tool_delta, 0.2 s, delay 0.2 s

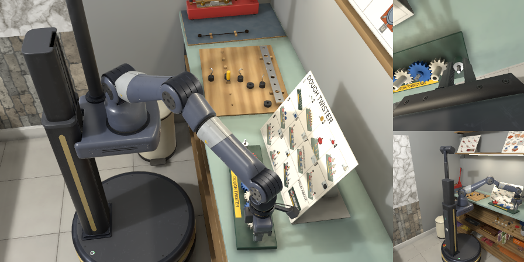R 156 1103 672, 0 100 0, 3 0 -100, 21. Base. Camera 1162, -1 71 70, 100 2 0

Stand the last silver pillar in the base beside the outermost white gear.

R501500503500500500495 B500500500
